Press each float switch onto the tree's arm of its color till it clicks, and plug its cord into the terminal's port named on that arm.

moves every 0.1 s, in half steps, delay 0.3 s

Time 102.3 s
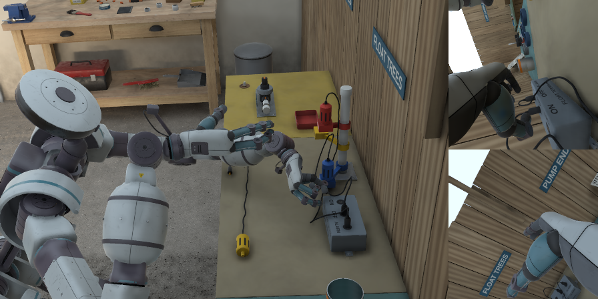C531 R501654541565496576576506435119t521486652i530630654m506630655e421739443 L559769614583539459540511591034t523479638i523402640m509446593e436779716

L442486497485478527500
L451490490485476527500
L453492490485476527500
L454490492483474525500
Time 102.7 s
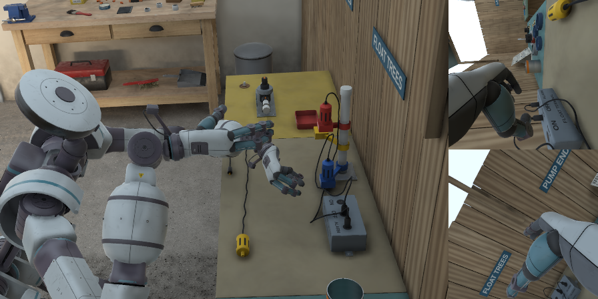C531 R501654541565496576576506435119t521486652i530630654m506630655e420739443 L543765617581549468522525594033t523479638i524404640m509446593e426775729

L453492490483474525500
L453492490483474527500
L455490490485476527500
L455492490485476527500
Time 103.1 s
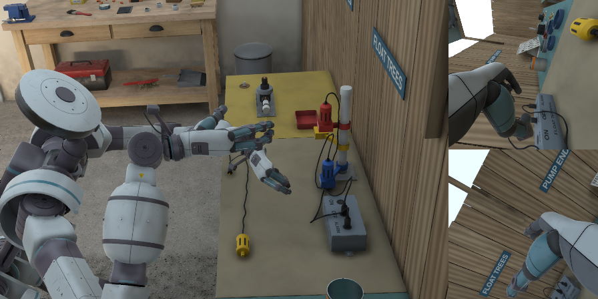C531 R501654541565496576576506435119t521486652i530630654m506630655e421739443 L531763615576561478496539592033t523479638i524404640m509446593e423775732

L455490490485474527500
L453492490485474527500
L454492492485474527500
L458496492485474527500
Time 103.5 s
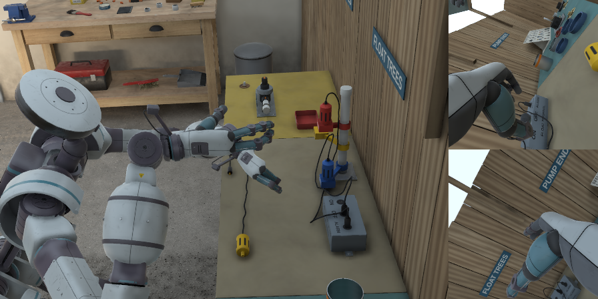C531 R501654541565496576576506435119t521486652i530630654m506630655e421739443 L521762614566573483471545585033t523479638i524404640m509446593e422781729

L462498492485474525500
L465506490485474525500
L469512489485474527500
L475520489485474527500
